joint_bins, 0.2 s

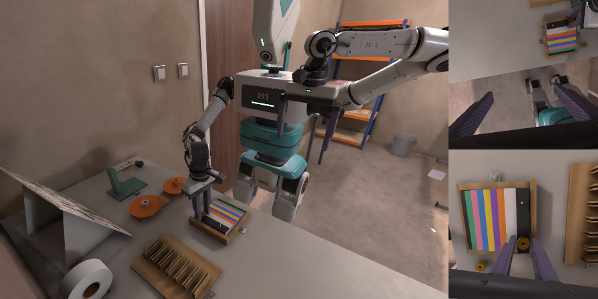R joints 53 3 -50 76 42 -110 148, 500 -32 57, 0 -1 -100, 99 -13 0, 32. L joints -22 130 56 123 135 -89 60, 304 216 350, 0 0 -100, 0 -100 0, 128. Torso joints 381. Base. Camera 904 367 623, -71 -52 -47, -59 80 0

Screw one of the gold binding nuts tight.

130 130 124 128 133 130 103 77 128 128 128 128 128 128 128 255 128 128 128 128
